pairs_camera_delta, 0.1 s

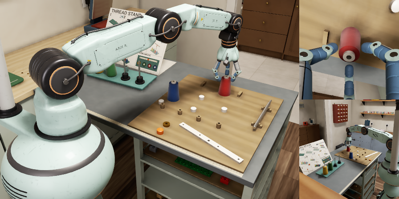R 341 -103 1304, 9 82 57, -68 -37 64, 49, tips 0 -31 147, 28 17 147, -29 17 147. Base. Camera 707, -2 -85 -53

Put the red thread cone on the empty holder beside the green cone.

position x=+0 y=+9 z=+6 rotation rx=+0.0 ry=+0.0 rz=+0.0 grip=-10 thumb thumb_x=+0 thumb_y=+6 thumb_z=+0 index index_x=-4 index_y=-3 index_z=+0 middle middle_x=+4 middle_y=-3 middle_z=+0 | base forward=+0 left=+0 turn_left=+0.0
